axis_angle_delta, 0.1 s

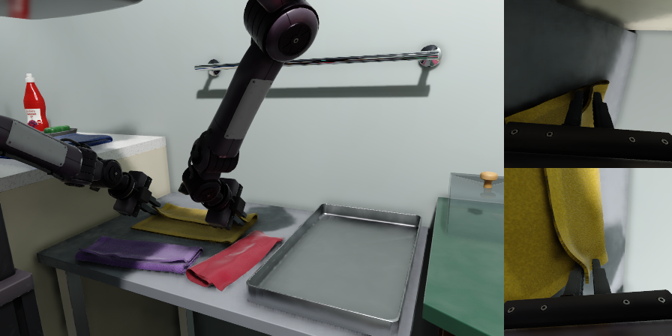R 516 2 749, 75 0 -67, 67 0 75, 14. L 502 268 749, 74 -1 -67, 67 0 74, 14. Base. Camera -257 -432 1104, 86 44 -25, 44 -90 -4

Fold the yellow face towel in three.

right position: 0.0 -0.1 0.1; rotation: 0.08 -0.95 0.30 0.2
left position: -0.1 -0.1 0.1
base: 0.0 0.0 0.0
